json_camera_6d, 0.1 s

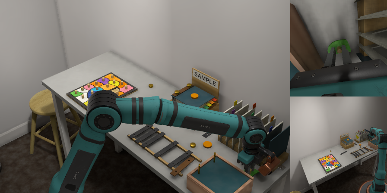R 420 297 1598, 10 77 62, 74 -48 47, 19. Base. Camera 1212, -4 -81 -58
{"arm": {"position": [0.420, 0.297, 1.598], "rotation": [-0.660, -0.415, 0.626, 0.744, -0.478, 0.468], "gripper": 0.019}, "base": [0.000, 0.000, 0.000]}

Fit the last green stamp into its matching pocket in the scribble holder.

{"arm": {"position": [0.421, 0.297, 1.597], "rotation": [-0.660, -0.415, 0.626, 0.744, -0.478, 0.468], "gripper": 0.000}, "base": [0.000, 0.000, 0.000]}
